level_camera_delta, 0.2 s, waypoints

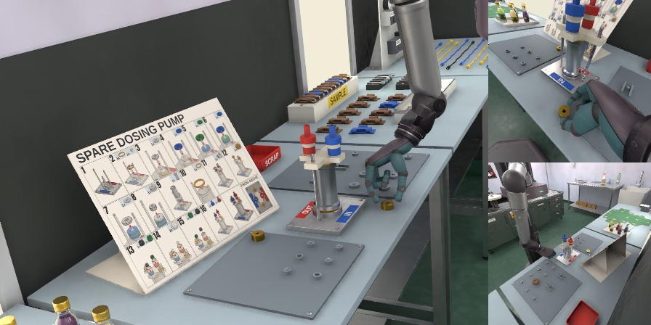R 247 545 1232, -6 89 -46, -99 0 13, 19, tips 15 23 124, 15 70 125, 6 44 74, -10 40 66, -21 39 60. Base. Camera 1369, -4 32 95, 99 13 0

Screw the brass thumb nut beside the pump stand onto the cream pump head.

R500505497500500500502t500499500i500502500m500500499r500500500l500500500 B500500500
